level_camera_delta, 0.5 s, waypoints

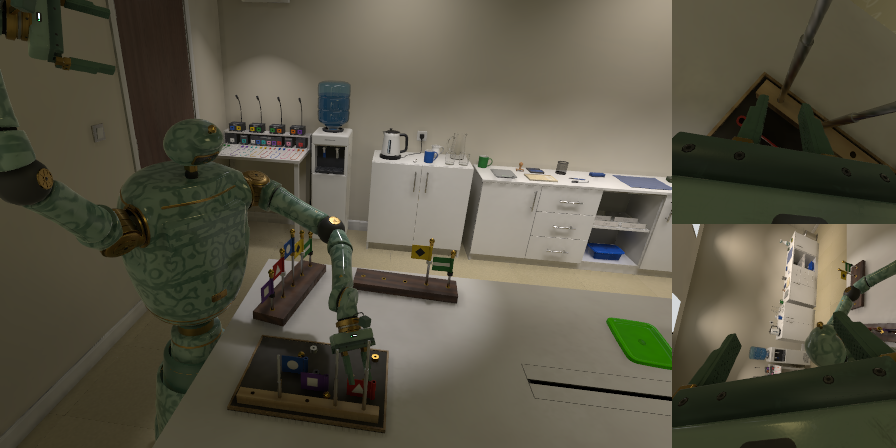R -450 7 873, 76 21 61, 19 84 -52, 110. L 88 795 815, 22 71 -67, -95 0 -31, 37. Base. Camera 901, 1 40 92, 100 -3 0

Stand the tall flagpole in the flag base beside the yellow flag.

R500500500 L513539464500500500500
